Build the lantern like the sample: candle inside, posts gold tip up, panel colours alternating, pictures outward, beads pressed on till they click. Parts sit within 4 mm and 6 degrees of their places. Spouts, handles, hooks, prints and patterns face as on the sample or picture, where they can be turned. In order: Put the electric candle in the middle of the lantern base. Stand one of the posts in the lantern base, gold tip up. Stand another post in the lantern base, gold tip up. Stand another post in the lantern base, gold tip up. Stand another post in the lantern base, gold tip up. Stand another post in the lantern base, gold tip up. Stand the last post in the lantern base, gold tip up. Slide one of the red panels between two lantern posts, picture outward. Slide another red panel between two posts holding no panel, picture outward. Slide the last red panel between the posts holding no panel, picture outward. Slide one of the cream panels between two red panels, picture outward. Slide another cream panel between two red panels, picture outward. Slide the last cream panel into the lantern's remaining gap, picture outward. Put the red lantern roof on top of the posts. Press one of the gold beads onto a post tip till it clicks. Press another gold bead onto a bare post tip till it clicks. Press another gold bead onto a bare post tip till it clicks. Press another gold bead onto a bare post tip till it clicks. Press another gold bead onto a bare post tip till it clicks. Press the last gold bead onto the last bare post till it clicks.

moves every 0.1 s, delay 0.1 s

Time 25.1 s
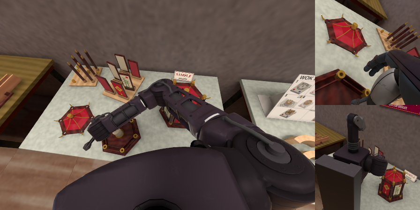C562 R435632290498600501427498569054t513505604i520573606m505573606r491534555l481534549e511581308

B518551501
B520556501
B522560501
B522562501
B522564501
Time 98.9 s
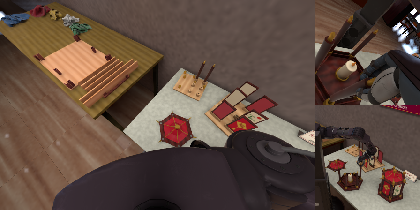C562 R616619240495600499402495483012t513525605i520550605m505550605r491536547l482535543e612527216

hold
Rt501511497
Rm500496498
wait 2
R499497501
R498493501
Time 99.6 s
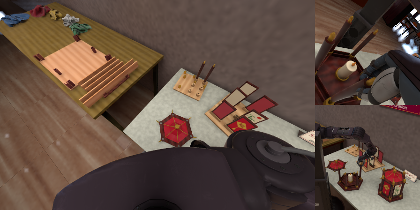C562 R616619240495600499402495483012t513525604i520550605m505550605r491536547l482535543e611527216

R498492501
hold
hold
hold
R499500500
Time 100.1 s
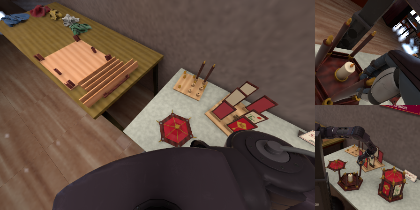C562 R616617240495600499402495483012t513525604i520550605m505550605r491536547l482535543e611526216

R498502500501500498500
R498504500501500496500
R498505500
R499505500
R499505501
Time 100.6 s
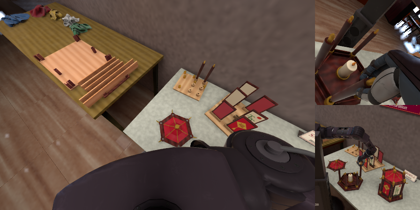C562 R616618240498600500401498483012t513525604i520550605m505550605r491536547l482535543e610526215

R499505501t500511497m500496499
R499505501500500499500
hold
R499499501500500500500
R499499501t500512496i499494498m500495498
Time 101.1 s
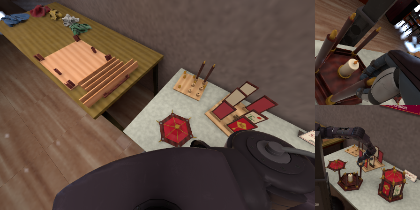C562 R616621240499600500401499483012t513525604i520550605m505551605r491536547l482535543e611527215

hold
hold
hold
hold
Rt501514496i499493498m500494498
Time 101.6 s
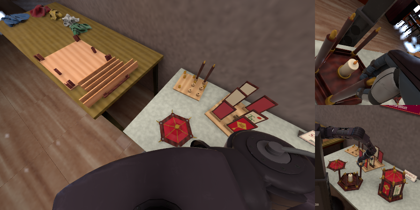C562 R616620240498600500401498483012t512525604i520550605m506551605r491536547l482535543e611527215

R499502501t502520493i498490497m499491496
R499504500500500499500t502522492i498489496m499490495
R499506500t503524491i498489496m499489495
R499508501
R499509501
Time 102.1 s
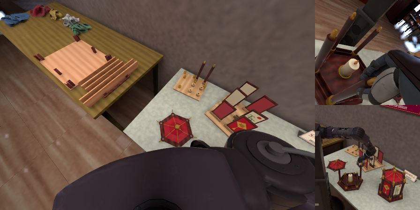C562 R616621240499600500401499483011t512526604i519549605m505550605r491536547l482535543e611527215

R500510501
R500510501
R499510502
R499510501
R499507501
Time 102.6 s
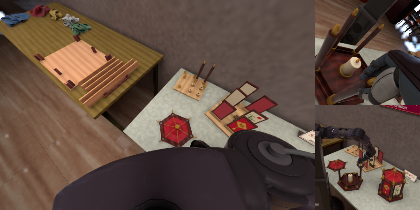C562 R616624240499600500401499483011t512526604i519549605m505550605r491536547l482535543e612529216

R500503501
R500502501
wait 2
R499501501t503520492i498490496m500491496
R499500501t501509498i499496499m500496499
R499499501t500499500i500501500m500501500
R498497500t500497500i500503500m500503500
R498492500t500496500i500504500m500505500
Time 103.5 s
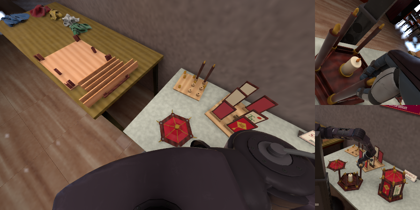C562 R616624240499600500401499483013t512525604i519550605m505551605r491536547l482535543e612529216

R498486500t500487500i500515500m500515500r500500501l500500501
R498477501m500513500r500498505l501498503
R498471505500502500500t500493500m500508500r500499504l501498504
R497472521500508500500l500499502
R495478540500514500500r500500502l500500501
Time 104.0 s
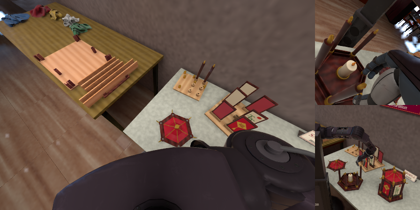C562 R616616241499600500401499484041t512512605i519565605m505566605r491534551l482533546e609524214

R493487553500517500500l500500501e507498517
R493493558500518500500r500500502e510502522
R492497559501519500500l500500501e511505523
R492499559501519500500r500500502l500500501
R492500560501519500500l501500501
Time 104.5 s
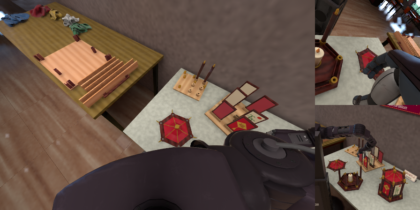C562 R613609265500600500401500512041t512512605i519566605m505566605r491534553l482533548e612523221

R492500560500519499500l501500501e511517523
R493500560500519499500l501500501
R493499561501519500500l500500501
R492499560501519500500
R492500560501519499500
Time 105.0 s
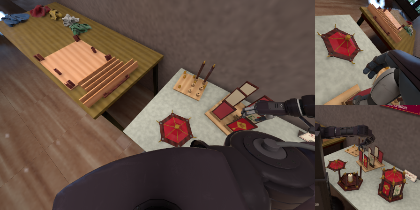C562 R610609296500600500410500544041t512512605i519566605m505566605r491534555l482533549e617529235

R493500560501519499500
R493500560501519499500
R493499560501519499500
R493500560501519499500
R493500560501519500500
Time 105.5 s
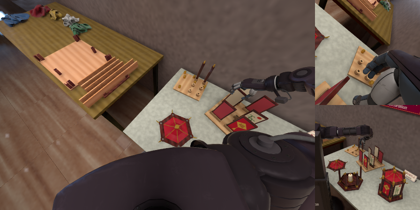C562 R607608326500600500430500571041t512512605i519566605m505566605r491534555l482533550e619535252

R492500560501519500500
R492499560500519499500
R493499560500519499500
R493500560501520499500
R493500559501519499500
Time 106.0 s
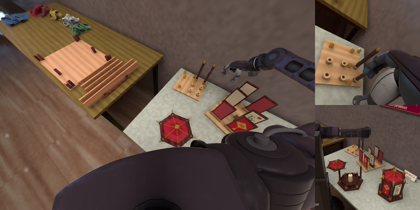C562 R604608356499600499456500590041t512512605i519566605m505566605r491534555l482533550e616550271

R493501556501518498500
R494502551501516498500
R495504541501514498500
R496505530500511499500
R498507519500507499500
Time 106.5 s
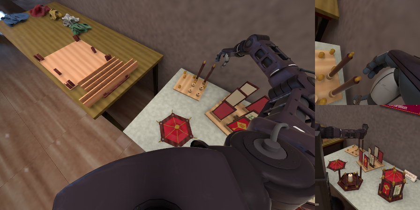C562 R601609382500600500485500599041t512512605i519566605m505566605r491534555l482533550e603561293

R499507511500504499500
R499505505501503499500
R499503502
hold
hold
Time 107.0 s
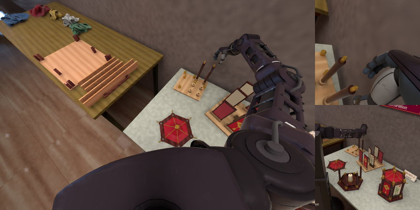C562 R601612389500600500493500600041t512512605i519566605m505566605r491534555l482533550e597563299

hold
hold
R499499498
R499499497
hold
R500499498
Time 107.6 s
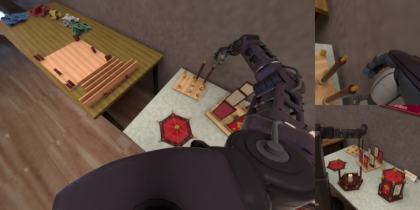C562 R601612388500600500493500600041t512512605i519566605m505566605r491534555l482533550e597563299

hold
hold
R499499498
R499502499t500505500i500495500m500495500
R499509499
R498517500t500505500i501495500m500495500
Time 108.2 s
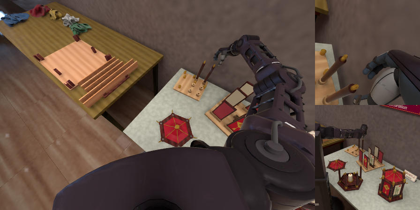C562 R601613388500600500493500600036t512515605i519564605m505563605r491534555l482533550e598564299

R498523500t500505500i500495500m500495500
R498524500t500504500i500495500m500495500
R499519499t500504500i500495500m500495500
R499513498t500505500i500495500m500495500
R499508498t500505500i500495500m500495500
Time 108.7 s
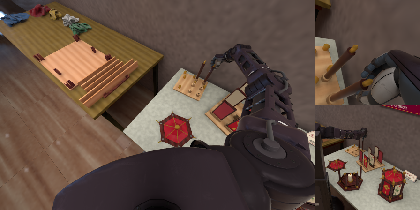C562 R601624389500600500493500600022t512521605i520556605m505556605r491534555l482533550e594568300

Rt500505500i500495500m500495500
R499500499t500505500i500495500m500495500
Rt500501500i500499500m500499500
R499500499t501506498i499498499m500498499
Rt501512496i499496498m500496497r500500498l501500498
Rt501514496i499494498m499494497
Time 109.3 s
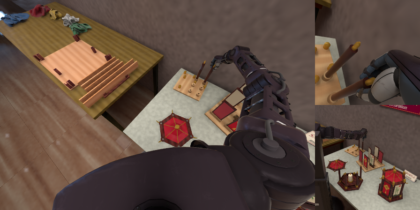C562 R601626389500600500493500600014t512525605i520552606m506551606r491534555l482533550e594569301

Rr500500498
Ri499493498r500500498l501500498
Rm500494498r500500498
Rr500500498l500500498
hold
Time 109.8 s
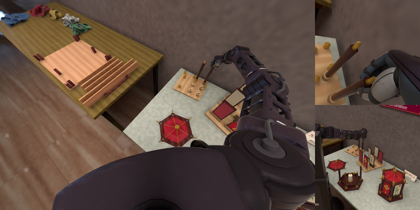C562 R601626389500600500493500600012t512526604i520552605m505551605r491534552l483533547e593569301

Rr500500498l500500498
hold
R499498499
R499493499t501511497m500495498r500501498l500501499
R499487499t501510497i499494498
R499478498500498500500
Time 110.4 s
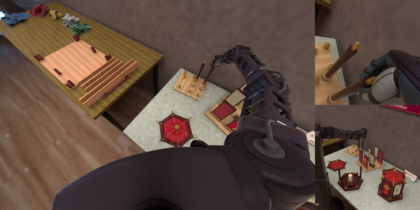C562 R601624389500600500493500600012t512526604i520551605m505551605r492534549l482534544e594569301

R498470497500495500500r500501499l500501499
R496463491500488500500t501510497
R492460482500481500500t501509497m500496498
R487471467500476500500r500501499
R481487453499475501500
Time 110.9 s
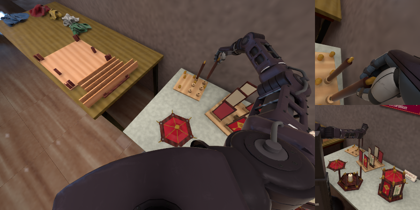C562 R599608384501600501474500596012t512526604i520551605m505550605r492536547l482535543e600563297

R478497446499474501500
R477501444499474501500
R476502445500474500500
R476503445499474500500
R479503444499474501500
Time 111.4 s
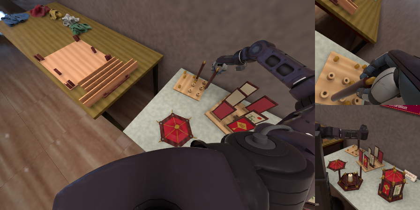C562 R588607358501600501434500575013t512526604i520551605m505550605r492536547l482535543e613556278

R482503443499474501500
R485503442499474501500
R488503442499474501500i499495499
R492503443499474501500e504476478
R496503442499474500500
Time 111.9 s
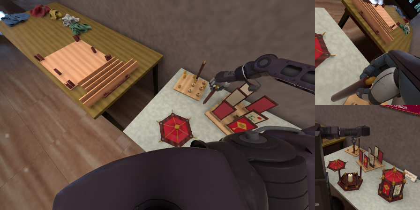C562 R580609329500600500408500539013t512526604i520551605m505550605r492536547l482535543e618542265

R501502442499474500500t501509498
R504503441499474500500
R508503442499474501500
R511503443499474501500
R514502444499474500500
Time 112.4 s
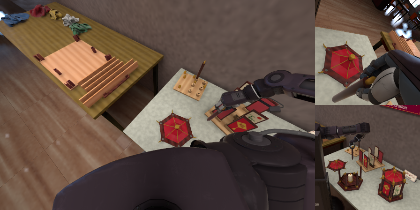C562 R582610300500600500400500494013t512526604i520551606m505550605r492536547l482535543e619530253

R517502444499474500500
R518502445499474500500
R518503446499474500500
R517503449499476499500
R515503453499478499500
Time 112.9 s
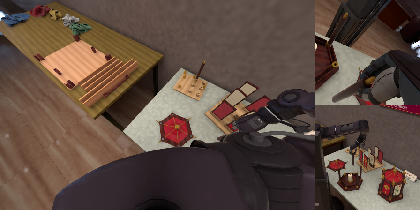C562 R591611273500600500413500451013t512526604i520551606m505550605r492536547l482535543e616521242

R512505463499482500500
R509507473499486500500
R506509484499490499500
R502509491500493499500
R500507496500496500500
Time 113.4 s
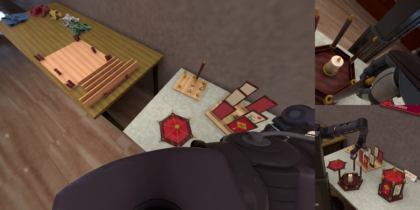C562 R596615258500600500428500430013t512526604i520551606m505550605r492536547l482535543e614517239

R499504499500498500500
R499502500
hold
hold
hold
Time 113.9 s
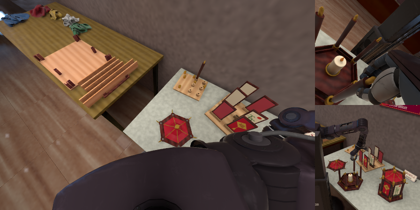C562 R596616257500600500430500428013t512526604i520551606m505550605r492536547l482535543e615518239

hold
R499500502
R498500503
hold
hold
R499500500
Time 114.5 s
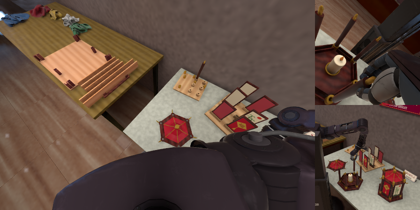C562 R596617257500600500430500428013t512526604i520551606m505550605r492536547l482535543e615519240

hold
hold
R499501501498500499500
R499502501497500498500i499494498m500497499
R499504501
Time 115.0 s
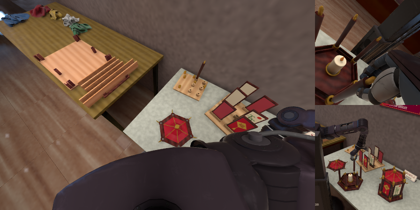C562 R596617257501600498430499428013t512526604i520551606m505551605r492536547l482535543e615519240

R499505501
R498506500
R498505500
R499505500
hold
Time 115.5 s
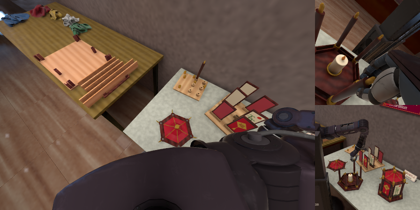C562 R596620257502600497430499428013t512526604i520551606m505551605r492536547l482535543e616521243

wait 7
Rt501512497i499493498m500496499
R499502501t502519493i498490496m499492497r500500501l500500501
R499505501t503523491i498488495m499490496
R499507501t503523491i498487495
R499508501499500500500t503523491i498486495m500490496r500500499
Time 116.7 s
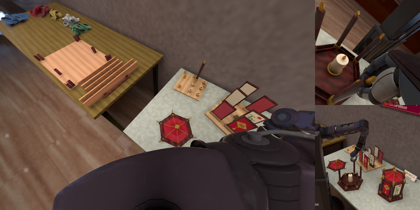C562 R596621257502600497430499428011t512527604i520551605m505550605r492536548l481535543e617522243

R499508501l500500499
R499509501
R499509501
R500509501
R500508500
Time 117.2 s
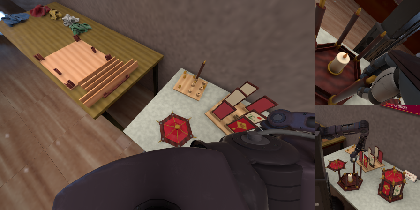C562 R596624257502600496430499428011t512527604i520551605m505550605r492536547l481535543e618524245

R500504500
R499502501
R499502501
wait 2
R499501500t502516495i498490497m500493497
R499500500t501505499i499497499m500498499
R499499501t500499500i500501500m500501500
R499498501t500497500i500503500m500504500
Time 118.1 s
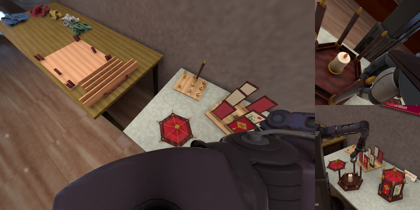C562 R596624257502600497430499428013t512526605i520551606m505550605r492536547l481535542e617524245

R499492500t500495500i500505500m500506500
R499485500t500485499i500515499m500517499r500499501l500500501
R499477501500501500500t501489500i500513500m500513500r500498505l501498504
R499469501500503500500i500508500m500508500r500499504l501497504
R499461501500509500500m500501500r500499503l501499505
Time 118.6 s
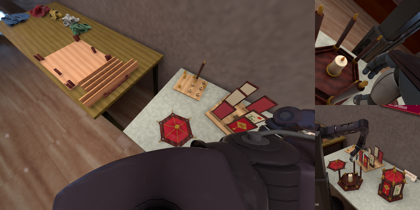C562 R596617257502600497429499429040t512513604i520566605m505566605r492534550l482534545e616520242

R499456503500516500500r500498503
R500459515500520500500
R501468528500521500500r500500502l500500502
R503482540500520501500r500500501
R504492547501520501500r500500501
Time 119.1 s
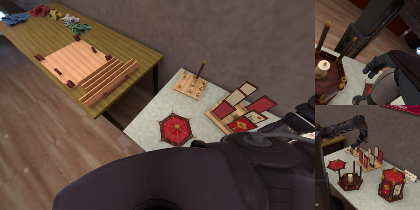C562 R597598265501600496412499453042t513512604i520566606m505566605r492533554l482533550e610510233

R504498549501521500500r500500501
R504498549500521499500
R503498549500521500500r500501501e508513523
R503498549501520500500e507513523
R503499549501520499500e506514522
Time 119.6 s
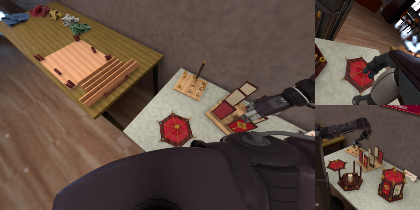C562 R599596289499600497401499487042t513512604i520566606m505566605r492533555l482533550e614517241

R502499549501521499500e505514521
R501498549501521500500
R500498549501521500500
R499498549501520499500
R498499549501520499500
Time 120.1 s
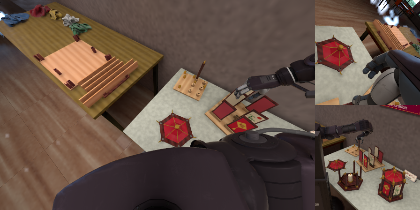C562 R601595314498600498403499522042t513512604i520566606m505566605r492534555l482533550e617524252

R497499549501521499500
R495498549501521499500
R494498549501521499500
R493498549501521499500
R492499548501521499500
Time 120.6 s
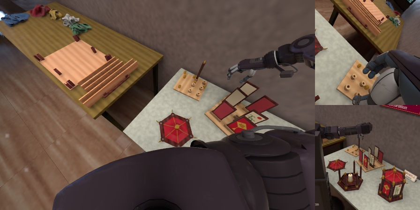C562 R599594339499600498417500555042t513512604i520566606m505566605r492534555l482533550e618535263

R491499548501520499500
R489498548501520499500
R488498548501521499500
R487498548501521499500
R486498548501521499500
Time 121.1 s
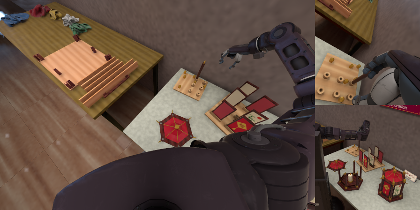C562 R595593363499600499442500581042t513512604i520566606m505566605r492534555l482533550e613558278

R485497548501521499500
R486497547501521498500
R487498546500520498500
R487499544500519498500
R489501536501516498500
